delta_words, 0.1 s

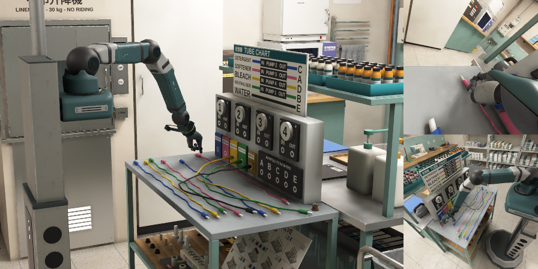R -31 684 2576, 3 100 4, 59 -5 80, 0, tips 32 78 94, 29 110 121, 6 40 64. Camera 707, 0 22 98, 100 0 0

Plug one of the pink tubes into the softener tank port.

R right 1 up 24 away 1 tipaway 0t500500500i500500500m500500500
